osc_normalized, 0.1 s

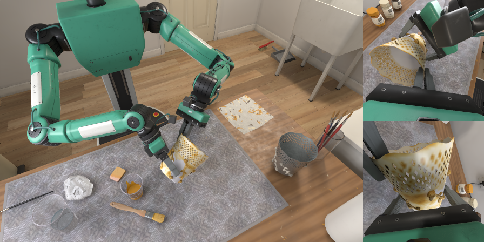R 730 39 109, 59 29 -75, 80 -13 58, 100. L 661 107 142, 28 -60 -75, -93 -35 -7, 5. Camera 1075 -75 742, -61 27 -74, 43 90 -3

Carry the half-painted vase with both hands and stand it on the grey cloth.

[-0.038, 0.046, -0.002, 0.103, 0.025, 0.002, -0.65, -0.034, 0.032, 0.028, 0.099, 0.027, 0.001, 1.00]
